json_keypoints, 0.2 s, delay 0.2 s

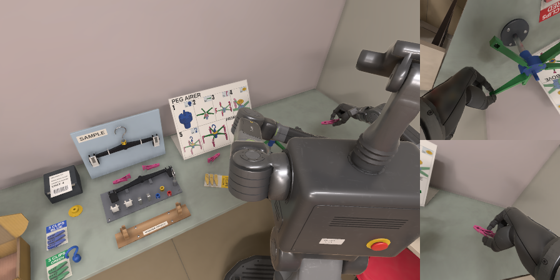R 574 -243 982, 23 27 -94, 95 12 27, 8, tips 16 30 124, 16 62 126, 7 44 67, -10 42 59, -22 41 54. L 508 -64 971, 97 23 5, -11 24 96, 0, tips 15 -36 124, 16 -56 125, 7 -45 63, -10 -43 56, -22 -42 51. Base. Camera -364 306 1709, 73 2 -68, 4 -100 1
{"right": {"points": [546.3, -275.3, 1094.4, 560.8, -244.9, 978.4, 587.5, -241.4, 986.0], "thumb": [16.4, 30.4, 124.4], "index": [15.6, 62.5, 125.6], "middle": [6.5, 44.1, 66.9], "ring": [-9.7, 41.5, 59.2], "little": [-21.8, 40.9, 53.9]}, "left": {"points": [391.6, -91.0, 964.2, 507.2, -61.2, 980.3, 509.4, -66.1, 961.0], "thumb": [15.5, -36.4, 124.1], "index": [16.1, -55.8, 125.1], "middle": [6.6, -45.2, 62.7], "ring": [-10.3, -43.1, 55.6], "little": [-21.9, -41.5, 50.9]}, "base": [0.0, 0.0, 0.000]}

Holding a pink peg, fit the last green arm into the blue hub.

{"right": {"points": [546.5, -275.2, 1094.5, 564.7, -244.4, 979.6, 583.8, -241.9, 985.0], "thumb": [16.8, 35.2, 123.4], "index": [15.5, 56.3, 123.6], "middle": [6.4, 44.2, 66.3], "little": [-21.6, 40.8, 54.1]}, "left": {"points": [393.3, -90.9, 962.2, 508.9, -61.1, 978.3, 511.1, -66.0, 959.0], "thumb": [16.9, -50.9, 118.5], "index": [18.9, -41.7, 119.5], "middle": [6.5, -45.2, 62.6], "ring": [-10.6, -43.4, 55.4], "little": [-21.5, -41.5, 50.9]}, "base": [0.0, -0.1, 0.000]}
